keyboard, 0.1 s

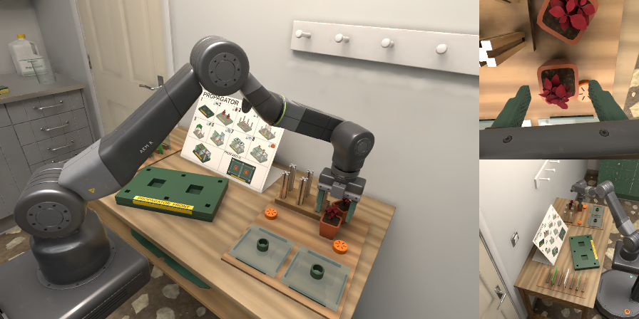R 286 508 607, 0 100 0, 86 0 -51, 72. Base. Camera 600, 2 50 87, 100 -4 0

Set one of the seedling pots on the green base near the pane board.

> d1 f10
